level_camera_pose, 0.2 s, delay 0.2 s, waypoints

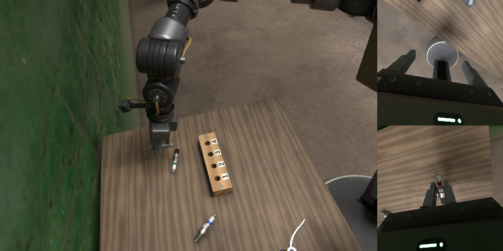R -180 648 520, -26 96 -3, -12 0 99, 17. L 281 499 211, 0 100 0, -50 0 86, 110. Base. Camera 718, -11 74 67, 99 14 0
R455662380474596497488500599017 L570625303500600500450500586110 B500500500

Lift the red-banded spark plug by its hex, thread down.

R482662382477597488454501589000
